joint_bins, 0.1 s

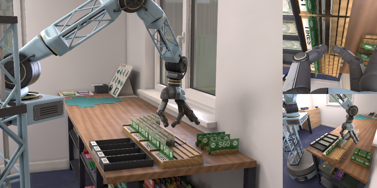R joints 54 52 41 97 -38 52 40, 670 -285 129, -7 6 -100, 80 -60 -10, 13, tips 0 -19 176, 30 125 157, 0 17 178, -30 125 157. Torso joints 518. Base. Camera -819 -1223 539, 79 59 -15, 60 -80 0

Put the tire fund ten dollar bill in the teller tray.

127 131 127 125 127 128 127 22 128 128 128 128 128 128 128 128 128 128 128 128 128 128 128 128
